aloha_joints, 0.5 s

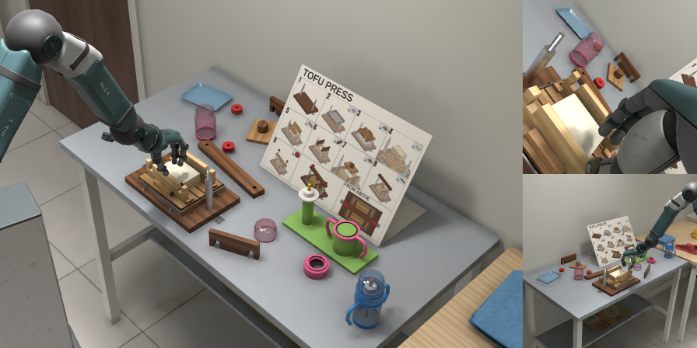R joints 68 39 116 -17 -6, 276 -512 939, -2 -11 -99, 44 -89 9, 28, tips 15 25 125, 21 68 125, 4 69 125. Torso joints 719. Base. Camera -1076 38 2137, 65 -39 -65, -51 -86 1
[1.193, 0.680, 2.028, -0.302, -0.104, 0.29, 0.015, 0.025, 0.125, 0.021, 0.068, 0.125, 0.004, 0.069, 0.125, 0.719, 0.000, 0.000, 0.000]

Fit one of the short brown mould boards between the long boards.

[1.234, 0.642, 2.122, -0.449, -0.504, 0.29, 0.015, 0.025, 0.124, 0.021, 0.068, 0.125, 0.004, 0.069, 0.125, 0.719, 0.000, 0.000, 0.000]
